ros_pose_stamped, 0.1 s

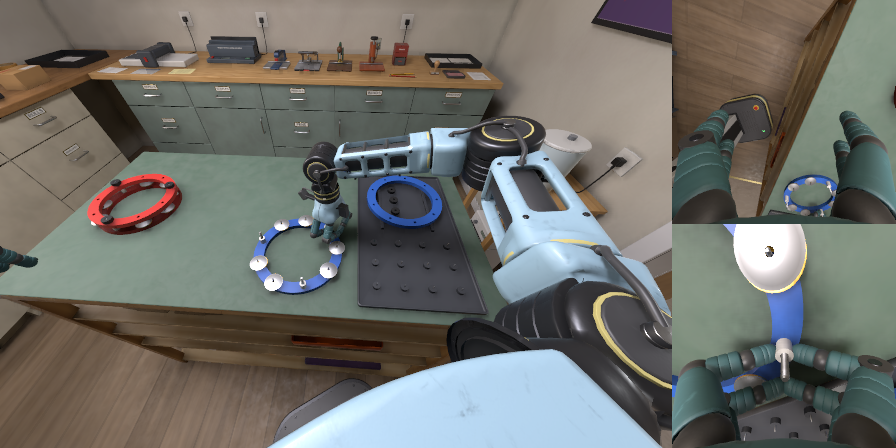R 469 -198 9, -10 -6 -99, 50 -87 0, 9, tips 19 -12 109, 19 13 109, -19 6 107, -19 -6 107. L 437 343 199, 0 0 -100, 98 -21 0, 112, tips 19 66 131, 19 -66 131, -19 -66 131, -19 66 131. Base. Head -26 49. Camera 124 -34 496, 59 -29 -76, -44 -90 0
right_pose: {position: {x: 0.4690, y: -0.1983, z: 0.0091}, orientation: {x: 0.964, y: 0.258, z: -0.058, w: 0.017}}
right_gripper: {position: 0.0089}
right_thumb: {thumb_x: 0.0186, thumb_y: -0.0120, thumb_z: 0.1086}
right_index: {index_x: 0.0186, index_y: 0.0131, index_z: 0.1086}
right_middle: {middle_x: -0.0186, middle_y: 0.0059, middle_z: 0.1073}
right_ring: {ring_x: -0.0186, ring_y: -0.0057, ring_z: 0.1075}
left_pose: {position: {x: 0.4369, y: 0.3427, z: 0.1988}, orientation: {x: -0.779, y: -0.627, z: 0.000, w: 0.000}}
left_gripper: {position: 0.1117}
left_thumb: {thumb_x: 0.0186, thumb_y: 0.0661, thumb_z: 0.1310}
left_index: {index_x: 0.0186, index_y: -0.0661, index_z: 0.1310}
left_middle: {middle_x: -0.0186, middle_y: -0.0661, middle_z: 0.1310}
left_ring: {ring_x: -0.0186, ring_y: 0.0661, ring_z: 0.1310}
base: {forward: 0.0000, left: 0.0000, turn_left: 0.000}
head: {pan: -0.460, tilt: 0.856}

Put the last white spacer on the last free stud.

right_pose: {position: {x: 0.4690, y: -0.1983, z: 0.0088}, orientation: {x: 0.964, y: 0.258, z: -0.057, w: 0.017}}
right_gripper: {position: 0.0000}
right_thumb: {thumb_x: 0.0186, thumb_y: -0.0078, thumb_z: 0.1062}
right_index: {index_x: 0.0186, index_y: 0.0071, index_z: 0.1050}
right_middle: {middle_x: -0.0186, middle_y: 0.0017, middle_z: 0.1044}
right_ring: {ring_x: -0.0186, ring_y: -0.0019, ring_z: 0.1045}
left_pose: {position: {x: 0.4367, y: 0.3426, z: 0.1989}, orientation: {x: -0.779, y: -0.627, z: 0.000, w: 0.000}}
